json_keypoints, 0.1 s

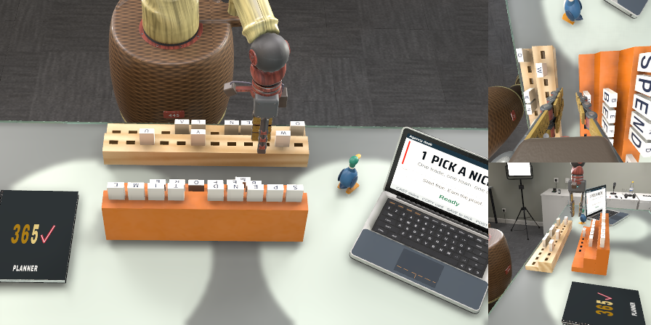R 570 205 151, 1 0 -100, 100 -6 1, 28. Camera 1821 -1 1590, -63 9 -77, 8 100 4
{"arm": {"points": [568.8, 205.3, 270.9, 545.7, 206.6, 150.7, 593.6, 203.5, 151.1]}}

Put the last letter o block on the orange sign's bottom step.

{"arm": {"points": [530.6, 237.9, 272.2, 506.8, 239.4, 152.2, 554.7, 236.4, 152.2]}}
